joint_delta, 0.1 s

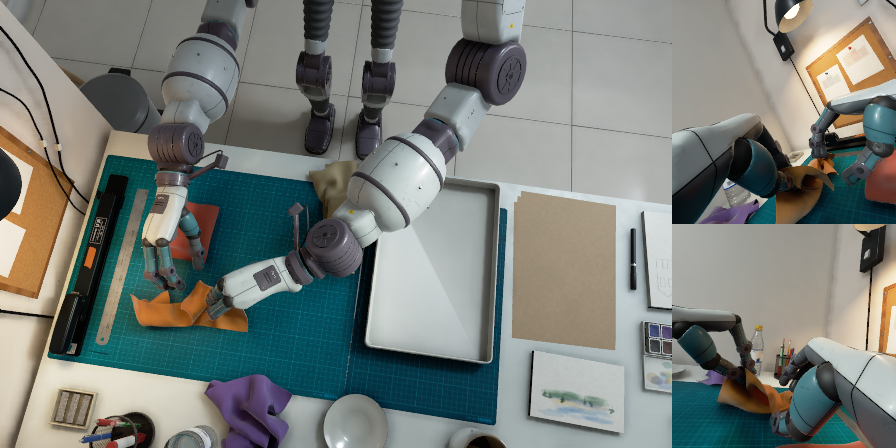R joints 19 6 3 95 21 -22 11, 771 -233 69, 65 31 -70, 76 -32 57, 45, tips 21 26 153, 30 90 155, 6 91 155. L joints 52 12 -46 68 -87 23 127, 823 -153 94, 30 -59 -75, -54 54 -64, 0, tips 21 -48 154, 30 -64 155, 6 -61 155. Torso joints 528. Base. Camera 924 78 1038, -29 -3 -96, -14 99 1

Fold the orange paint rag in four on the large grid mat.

R506472507477494540503501t500500500i500501500m500500500 L500500500500500500500501t501491497i499508497m501502499 B500500500
